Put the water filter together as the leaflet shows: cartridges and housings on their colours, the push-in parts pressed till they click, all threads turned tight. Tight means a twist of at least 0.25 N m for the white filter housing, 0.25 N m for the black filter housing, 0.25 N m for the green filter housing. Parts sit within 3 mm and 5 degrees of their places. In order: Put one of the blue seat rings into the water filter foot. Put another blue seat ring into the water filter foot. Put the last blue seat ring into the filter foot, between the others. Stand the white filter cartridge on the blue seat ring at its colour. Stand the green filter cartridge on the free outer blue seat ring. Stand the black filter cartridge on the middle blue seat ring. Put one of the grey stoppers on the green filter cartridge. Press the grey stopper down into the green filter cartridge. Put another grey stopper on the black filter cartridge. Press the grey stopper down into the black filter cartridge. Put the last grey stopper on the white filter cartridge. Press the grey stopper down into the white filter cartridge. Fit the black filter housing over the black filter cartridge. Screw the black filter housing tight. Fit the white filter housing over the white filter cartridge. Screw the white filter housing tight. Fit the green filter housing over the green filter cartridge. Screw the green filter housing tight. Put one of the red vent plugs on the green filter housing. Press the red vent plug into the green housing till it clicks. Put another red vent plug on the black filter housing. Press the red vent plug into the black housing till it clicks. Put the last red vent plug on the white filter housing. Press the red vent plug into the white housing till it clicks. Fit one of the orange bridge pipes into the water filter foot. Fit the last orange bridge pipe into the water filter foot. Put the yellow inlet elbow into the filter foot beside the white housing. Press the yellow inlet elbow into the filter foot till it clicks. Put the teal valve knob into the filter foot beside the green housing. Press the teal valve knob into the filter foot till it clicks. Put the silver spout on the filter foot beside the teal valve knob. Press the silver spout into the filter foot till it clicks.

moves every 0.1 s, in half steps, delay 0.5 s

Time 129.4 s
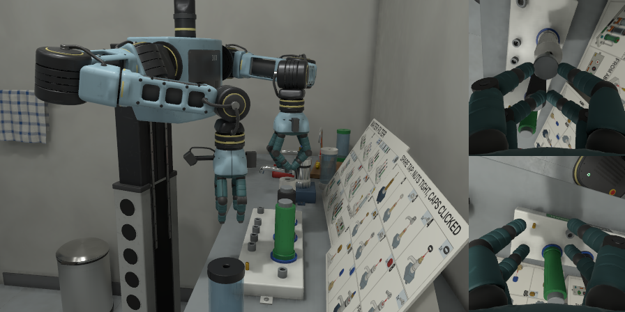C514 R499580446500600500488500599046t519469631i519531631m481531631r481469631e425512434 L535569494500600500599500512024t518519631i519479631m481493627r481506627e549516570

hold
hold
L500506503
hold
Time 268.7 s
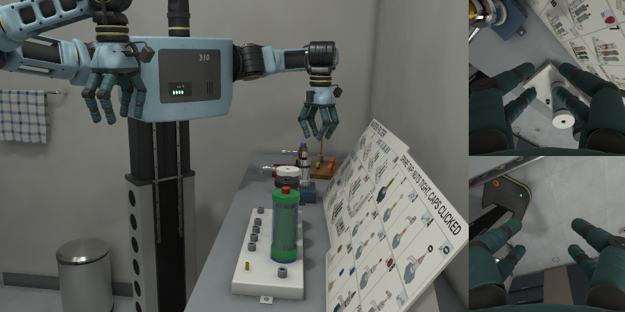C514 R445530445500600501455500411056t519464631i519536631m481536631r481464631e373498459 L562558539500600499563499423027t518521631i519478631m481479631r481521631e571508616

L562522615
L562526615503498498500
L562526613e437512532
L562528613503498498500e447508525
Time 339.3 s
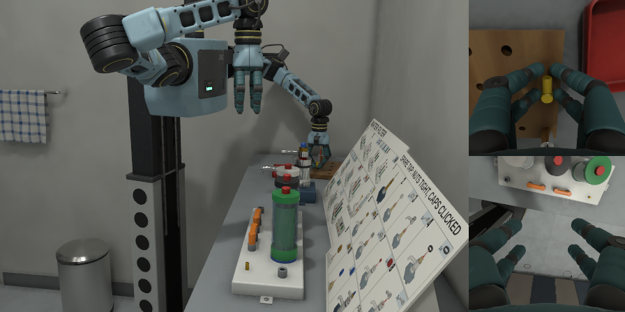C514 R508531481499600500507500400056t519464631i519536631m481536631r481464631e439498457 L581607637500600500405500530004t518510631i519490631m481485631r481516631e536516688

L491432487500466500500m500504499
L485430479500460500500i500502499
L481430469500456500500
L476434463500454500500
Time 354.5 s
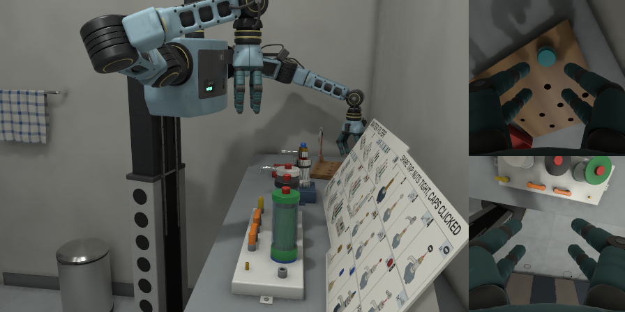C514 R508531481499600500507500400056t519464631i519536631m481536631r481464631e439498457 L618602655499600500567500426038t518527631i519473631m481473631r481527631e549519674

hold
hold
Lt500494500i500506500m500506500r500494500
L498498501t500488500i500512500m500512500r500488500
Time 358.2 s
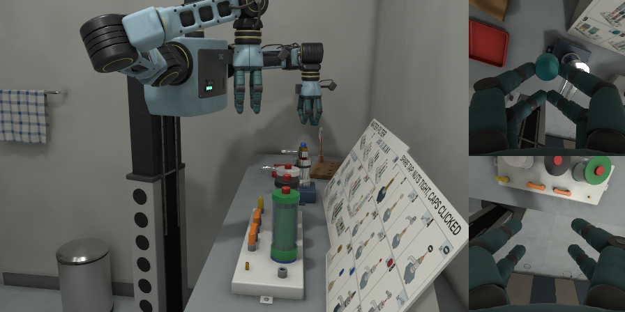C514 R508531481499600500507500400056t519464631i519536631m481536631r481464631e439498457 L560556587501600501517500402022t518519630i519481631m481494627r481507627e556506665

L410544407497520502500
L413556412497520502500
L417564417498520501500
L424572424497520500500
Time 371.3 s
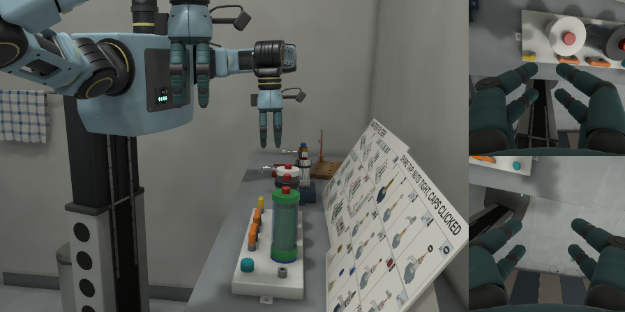C514 R485518410500600500506500400056t519464631i519536631m481536631r481464631e419494386 L525557512503600494498494400020t518518631i519482631m481481631r481518631e536506591

L547498629500466497500
L547500629500468497500
L548502627500468497500e415506533
L548502627502466499500e429506524
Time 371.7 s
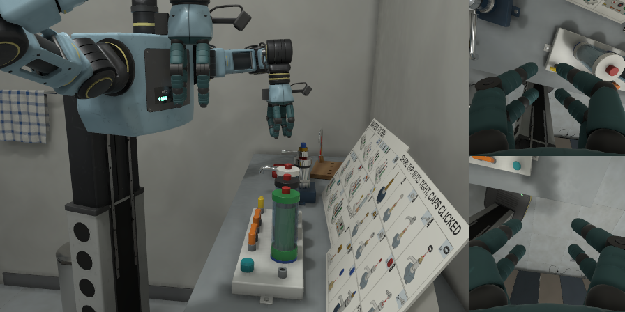C514 R485518410500600500506500400056t519464631i519536631m481536631r481464631e419494386 L534556535505600494519493402020t518518631i519482631m481481631r481518631e519508613

L548502627502466499500e443506516
L548502627500466497500e454504511
L551504628500466497500e464502508
L551504628500466497500e476500505
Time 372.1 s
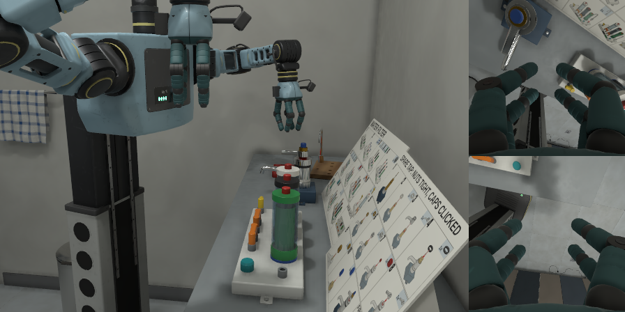C514 R485518410500600500506500400056t519464631i519536631m481536631r481464631e419494386 L543555557507600494539492408020t518518631i519482631m481481631r481518631e499509625

L551504628500466497500e488500501
L548506627502466496500e498500501
L550506626503466498500e510500500
L550506626503468498500e518498497
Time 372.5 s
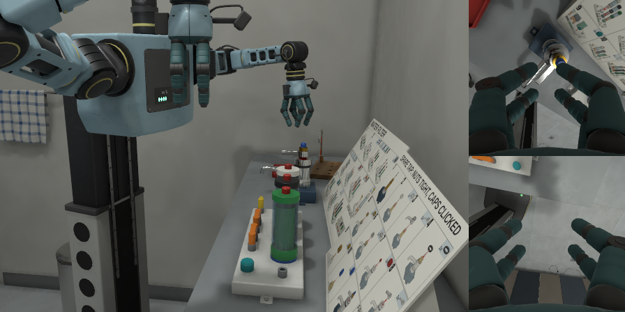C514 R485518410500600500506500400056t519464631i519536631m481536631r481464631e419494386 L552556579509600495557491418020t518518631i519482631m481481631r481518631e488510629

L552508625502468496500e529498496
L550508626502466496500e534498493
L550510626502466496500e546500489
L550510626503466498500
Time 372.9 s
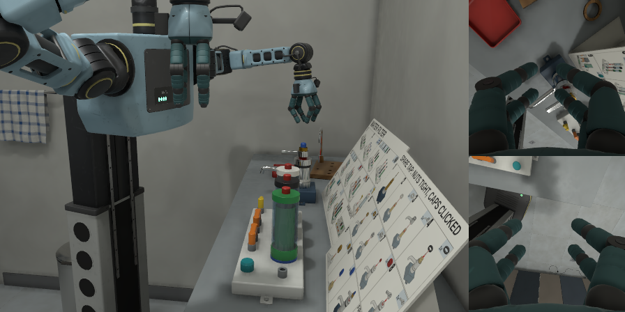C514 R485518410500600500506500400056t519464631i519536631m481536631r481464631e419494386 L562556602511599496572490432020t518518631i519482631m481481631r481518631e485510629

L552512625505468497500
L551514621505470497500
L544520604505478497500
L534522583
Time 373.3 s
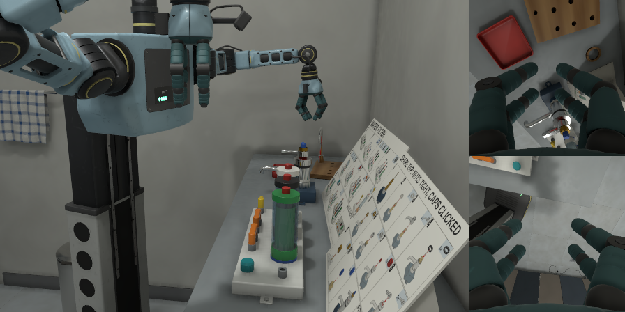C514 R485518410500600500506500400056t519464631i519536631m481536631r481464631e419494386 L572558624512599499584489447020t518518631i519482631m481481631r481518631e489509628

L519514551
hold
L500500507
L497498502
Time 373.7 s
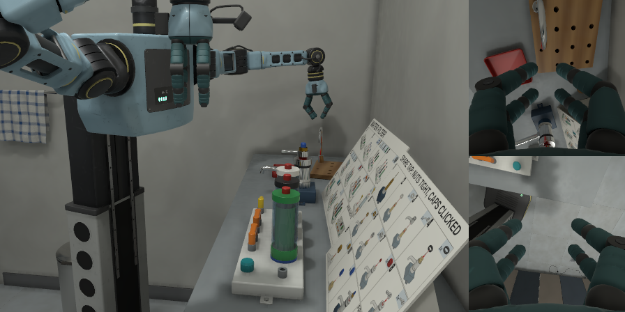C514 R485518410500600500506500400056t519464631i519536631m481536631r481464631e419494387 L583560649513599501594488467020t518518631i519482631m481481631r481518631e505509623

hold
hold
hold
hold
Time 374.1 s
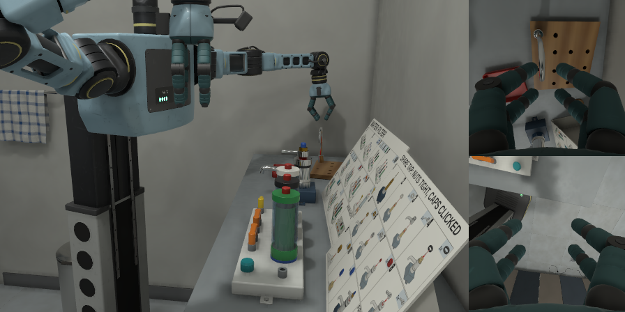C514 R486518410500600500506500400056t519464631i519536631m481536631r481464631e419494387 L587563657514599503595488470020t518518631i519482631m481481631r481518631e512510619

R498502497 L496498498
hold
hold
L496496498
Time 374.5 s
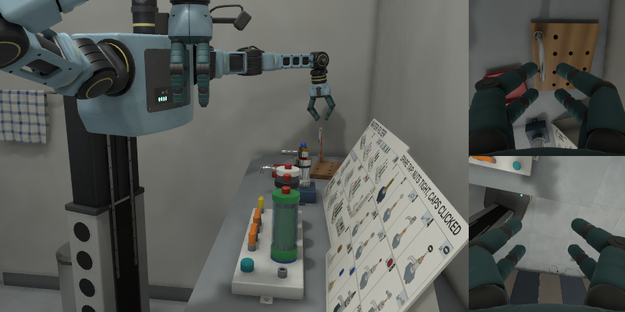C514 R485518410500600500506500400056t519464631i519536631m481536631r481464631e419494387 L587563657514599504595488470020t518518631i519482631m481481631r481518631e512510619

hold
hold
L494516499499500498500
L492534499
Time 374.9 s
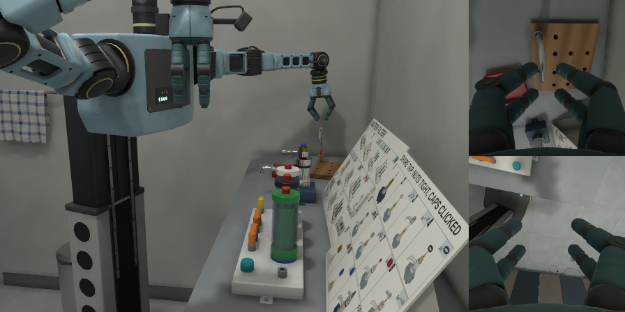C514 R486518410500600500506500400056t519464631i519536631m481536631r481464631e419494386 L587563657514599504595488470020t518518631i519482631m481481631r481518631e512510619

L492548499
L494548499499500498500
L496542498
L496532498
hold
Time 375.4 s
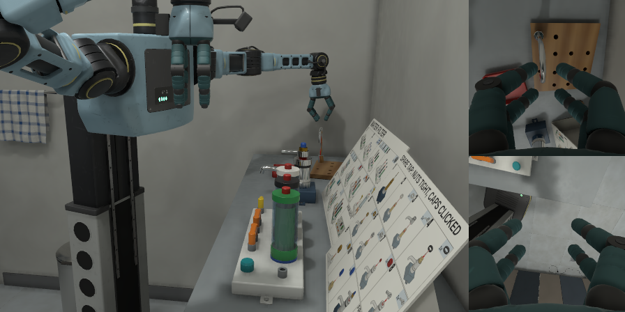C514 R486518410500600500506500400056t519464631i519536631m481536631r481464631e419494386 L587566657514599503594487470020t518518631i519482631m481481631r481518631e511510619

L497504500
hold
hold
hold
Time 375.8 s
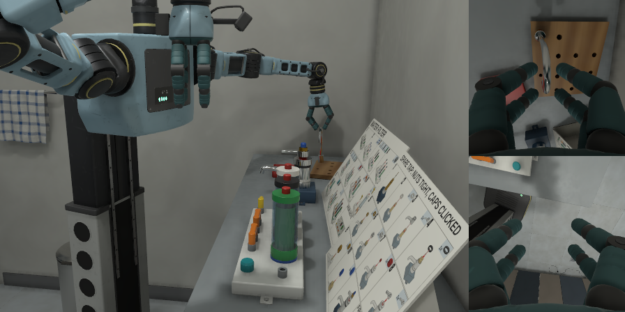C514 R486518410500600500506500400056t519464631i519536631m481536631r481464631e419494386 L586573657515599503594487470020t518518631i519482631m481481631r481518631e510511619

L499500498t500496500i500505500m500504500r500495500
hold
Lt500496500i500506500m500504500
Lt500496500i500506500m500504500r500495500
Lt500496500i500506500m500504500r500495500
Lt500496500i500506500m500504500
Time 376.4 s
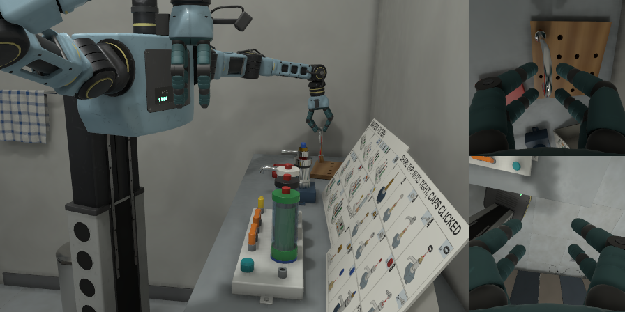C514 R486518410500600500506500400056t519464631i519536631m481536631r481464631e419494386 L586575657515599503594487470019t518517631i519482631m481482631r481517631e511512619

Lt500501500i500500499m500504500r500501500
Lt500497499i500507497m500505498r500494498
L497496500t500491496i500515492m500513494r500486493
L497492500t500485493i500523488m500519490r500477488
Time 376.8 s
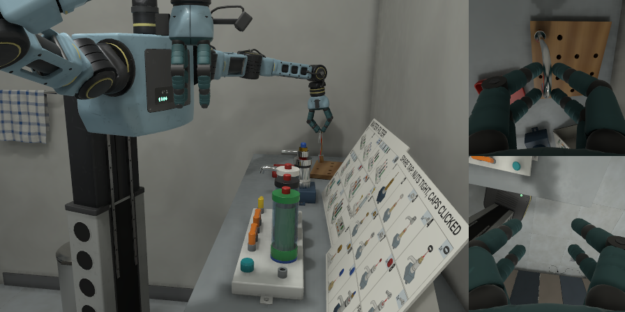C514 R486518410500600500506500400056t519464631i519536631m481536631r481464631e419494386 L586575657515599503594487470008t518512631i519489632m481487631r481512631e511512619

Lt500485493m500520490
L498494497
Lt500487494
hold
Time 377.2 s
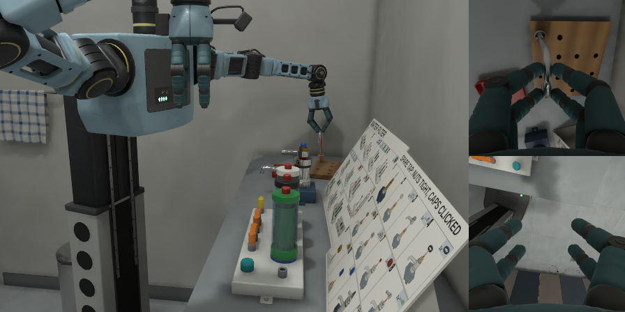C514 R486518410500600500506500400056t519464631i519536631m481536631r481464631e419494386 L586575657515599503594487470006t518512631i519490631m481489631r481511631e511512619

hold
L496484498
L495468493
L492452474
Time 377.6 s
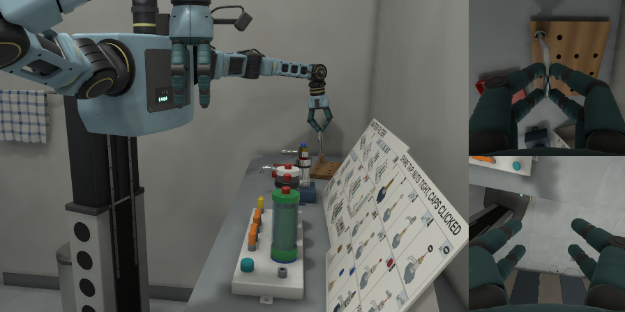C514 R486518410500600500506500400056t519464631i519536631m481536631r481464631e419494386 L586574657515599503594487470004t519511630i519491631m481490630r481510630e511512619

L487444450
L483444417
L478448393
L478456376
Re500498500 L476462370e468502513
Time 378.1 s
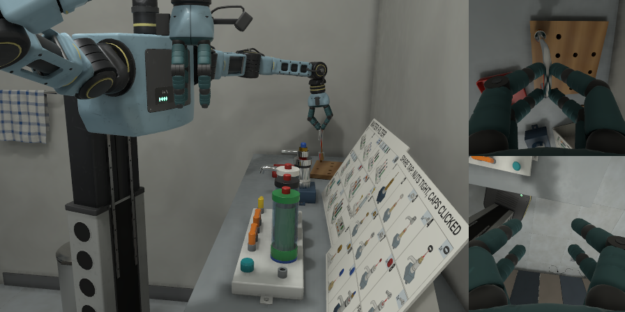C514 R486518410500600500506500400056t519464631i519536631m481536631r481464631e419494386 L586571656515599503594487470004t519511630i519491631m481490630r481510630e510511620

L477468367
L477472367
L476476365
L476476365
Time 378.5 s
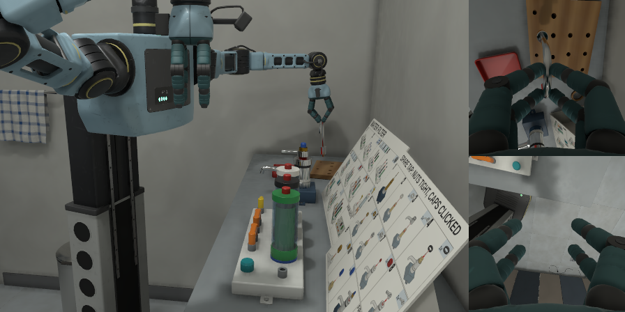C514 R485518410500600500506500400056t519464631i519536631m481536631r481464631e419494386 L583561639516599504594486470004t519511630i519491631m481490630r481510630e499509625

L477478364497506502500
L477480364497512502500
L476482365497520502500
L476482365497526502500
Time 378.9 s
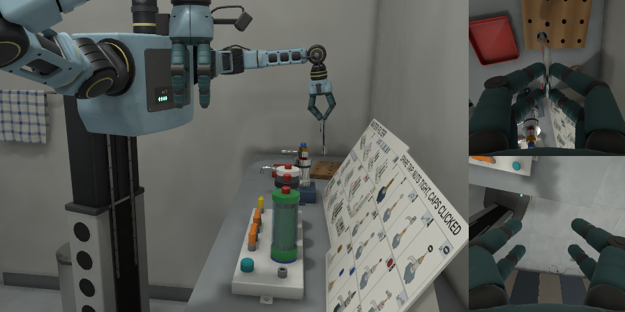C514 R486518410500600500506500400056t519464631i519536631m481536631r481464631e419494387 L579556615516599504594486470004t519511630i519491631m481490630r481510630e495509627

L476482365497532502500
L476484365497534502500
L475486364497534502500
L475486364497534502500
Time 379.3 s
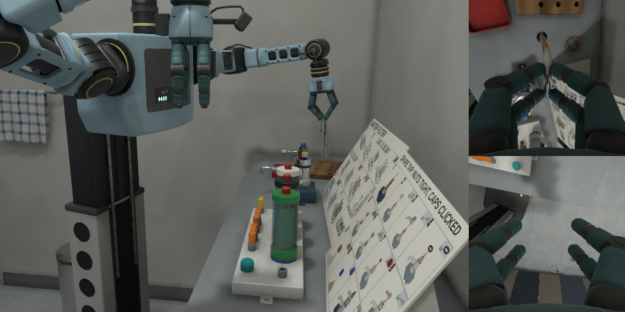C514 R486518410500600500506500400056t519464631i519536631m481536631r481464631e419494387 L575552591515599502592486464004t519511630i519491631m481490630r481510630e499508625

Re500498500 L473488365497534502500e569492452
L474488366497534502500e570490446
R496498501 L474488366498536501500e571486438
L471488366498534501500
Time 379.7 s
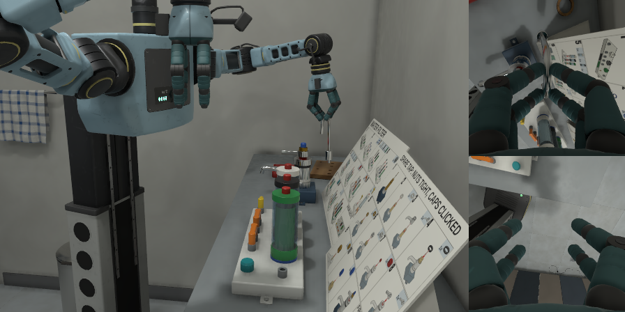C514 R486518410500600500506500400056t519464631i519536631m481536631r481464631e419494387 L571549567515599498584487447004t519511630i519491631m481490630r481510630e509508620

L471490366498534501500
L470492367497534502500
L470492367497534502500
L468492368497534502500
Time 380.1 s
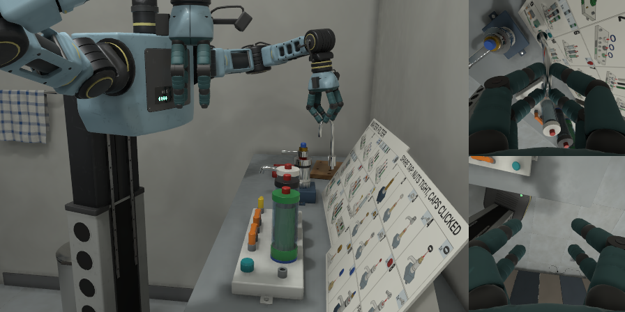C514 R486518410500600500506500400056t519464631i519536631m481536631r481464631e419493387 L567548546513599495573487433004t519511630i519491631m481490630r481510630e518507614

L465494368498534501500
L464496369498534501500e539490392
L464498369498534501500e530486386
L462500370497534502500
